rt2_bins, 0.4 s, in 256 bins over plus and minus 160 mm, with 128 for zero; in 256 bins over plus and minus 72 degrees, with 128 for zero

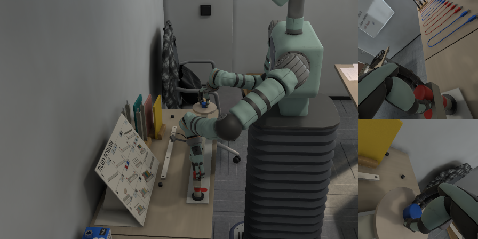R 364 -282 144, 0 0 -100, 63 -78 0, 27, tips 14 18 105, 20 57 105, 3 58 105. L 365 291 131, 0 0 -100, 41 -91 0, 28, tips 12 -17 104, 18 -58 105, 3 -57 105. Base. Camera 252 1640 1146, 11 -86 -49, -99 -10 -4

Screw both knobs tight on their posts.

0 128 128 128 128 128 128 121 128 120 128 128 137 128 128 135 128 128 128 128 128 128 128 124 128 135 128 128 120 128 128 120 128 128 128 128
